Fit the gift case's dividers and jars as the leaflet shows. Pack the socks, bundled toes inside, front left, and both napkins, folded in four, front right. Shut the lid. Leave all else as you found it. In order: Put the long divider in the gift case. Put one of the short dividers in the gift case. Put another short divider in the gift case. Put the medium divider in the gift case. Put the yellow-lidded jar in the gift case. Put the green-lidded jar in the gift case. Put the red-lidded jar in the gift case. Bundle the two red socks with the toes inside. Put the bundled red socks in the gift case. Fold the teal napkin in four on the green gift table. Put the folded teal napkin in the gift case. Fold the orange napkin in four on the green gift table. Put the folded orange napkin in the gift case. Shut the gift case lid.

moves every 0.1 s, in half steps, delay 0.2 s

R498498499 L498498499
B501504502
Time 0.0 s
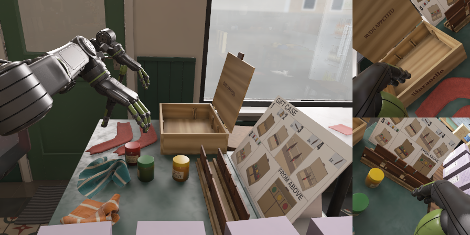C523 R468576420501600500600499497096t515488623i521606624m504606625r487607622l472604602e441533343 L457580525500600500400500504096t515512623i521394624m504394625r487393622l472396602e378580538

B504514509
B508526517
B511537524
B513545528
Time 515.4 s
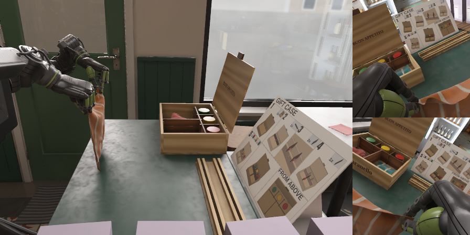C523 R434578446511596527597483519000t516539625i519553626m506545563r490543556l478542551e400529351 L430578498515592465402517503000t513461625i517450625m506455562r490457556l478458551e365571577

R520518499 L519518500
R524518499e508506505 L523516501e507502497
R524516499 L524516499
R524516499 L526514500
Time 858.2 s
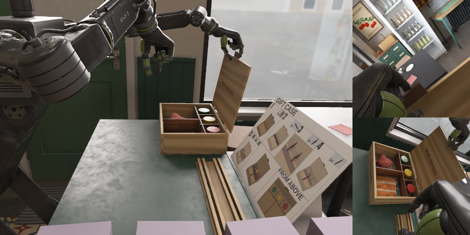C523 R486544447500600500550500586018t515524624i515569625m506543574r490540566l479539559e451525360 L565545531534594498406534505013t515473624i515433625m506456574r490460566l478461559e454520559

hold
L491498499
L487496498
L481494500
L475494498501500503500
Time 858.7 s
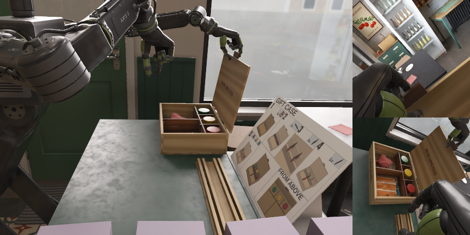C523 R486544447500600500550500586018t515524624i515569625m506543574r490540566l479539559e451525360 L564545531534594498406534506013t515473624i515433625m506456574r490460566l478461559e454520560

L469494499
L466494497
L462496497499502502500
L459496497501502503500i499501500
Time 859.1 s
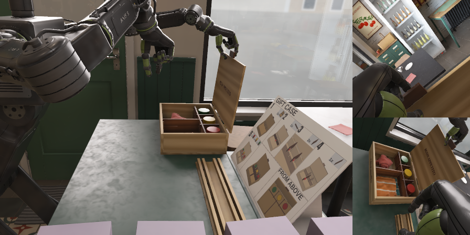C523 R486544447500600500550500586018t515524624i515569625m506543574r490540566l479539559e451525360 L559544531533594498406533506013t515473624i515433625m506456574r490460566l478461559e451520564

L459496497501502503500
L462498497501502503500
L462500497499502502500e480496523
L460500495
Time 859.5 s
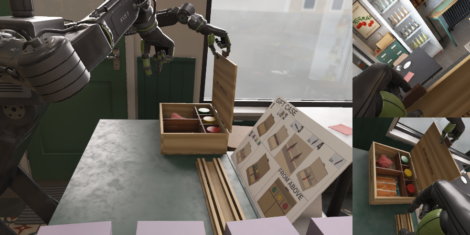C523 R486544447500600500550500586018t515524624i515569625m506543574r490540566l479539559e451525360 L550544530531595498405532507013t515473624i515434625m506456574r490460566l478461559e447520571

L459502497500504500500
L459506497
L462508497500504500500
L462510497499504497500
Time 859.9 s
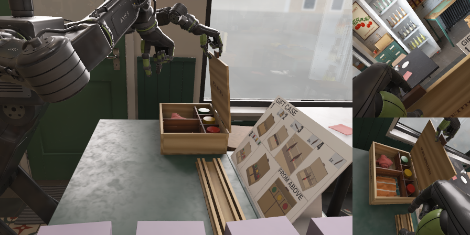C523 R486544447500600500550500586018t515524624i515569625m506543574r490540566l479539559e451525360 L542544529531595497406532509013t515473624i515434625m506457574r490460566l478461559e442519576

L462510497499504497500
L462510497499506497500
L462510497499506497500
L462512497499506497500
